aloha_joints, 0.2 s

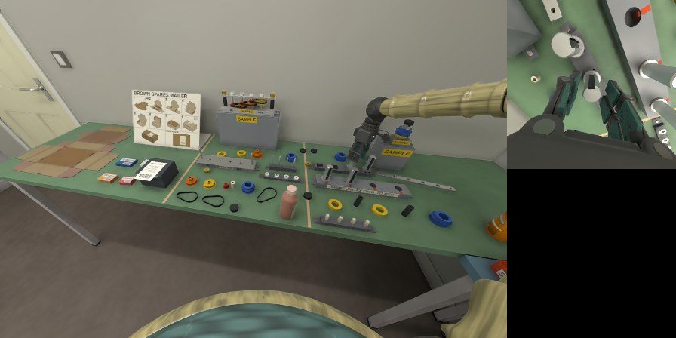R joints 137 48 21 86 -56 -66 -20, 780 -541 970, 0 0 -100, -53 85 0, 44. Torso joints 598. Base. Camera 135 -6 1456, 76 -4 -65, -5 -100 0
[2.389, 0.845, 0.365, 1.507, -0.980, -1.147, -0.343, 0.39, 0.598, 0.000, 0.000, 0.000]

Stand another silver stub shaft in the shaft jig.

[2.388, 0.849, 0.361, 1.515, -0.985, -1.131, -0.339, 0.20, 0.598, 0.000, 0.000, 0.000]
